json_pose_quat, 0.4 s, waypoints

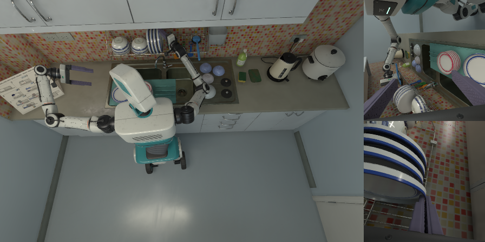R 740 -135 432, 86 50 5, -9 6 99, 2. L 402 362 398, 8 -86 -50, -5 50 -86, 128. Base. Camera -391 -174 1350, 39 -3 -92, -12 -99 -2
{"right": {"position": [0.740, -0.135, 0.432], "rotation": [0.392, 0.315, 0.612, 0.610], "gripper": 0.002}, "left": {"position": [0.402, 0.362, 0.398], "rotation": [0.022, -0.039, 0.866, -0.498], "gripper": 0.128}, "base": [0.000, 0.000, 0.000]}

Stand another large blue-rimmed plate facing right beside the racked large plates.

{"right": {"position": [0.740, -0.136, 0.421], "rotation": [0.389, 0.319, 0.614, 0.608], "gripper": 0.020}}
